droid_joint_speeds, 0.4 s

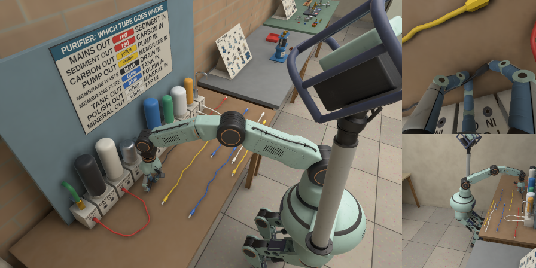R joints -22 55 49 -2 66 -20, 598 266 819, 0 4 -100, 73 68 3, 30, tips 0 -8 146, 44 25 146, -10 5 147. Torso joints 204. Base. Camera 48 754 1766, 37 -63 -68, -86 -51 0

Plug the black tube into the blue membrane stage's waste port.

[0.13, -0.10, 0.18, 0.40, -0.16, -0.38, 0.89, 0.000, 0.000, 0.000, 0.012, 0.010, 0.006, 0.000, 0.000, 0.000, 0.000, 0.000, 0.000, 0.000]
